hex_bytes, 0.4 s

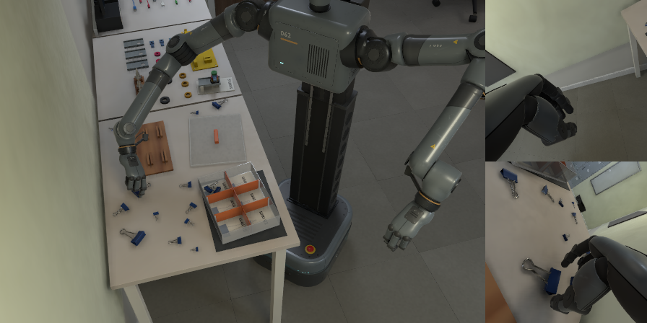R -436 1350 1094, -28 93 -25, 57 -5 -82, 33, tips 17 12 124, 27 80 125, 6 43 75, -13 40 66. L 390 1122 715, 0 100 1, 75 -1 66, 15, tips 17 -31 123, 25 -63 125, 6 -63 125, -13 -41 67. Base. Camera 1383, -2 74 67, 100 3 0

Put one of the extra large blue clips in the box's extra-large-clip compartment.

8607F58D3800800800A77800800800800800800800800800800800800800800800800800800D74800800800800800800800800800800800800800800800
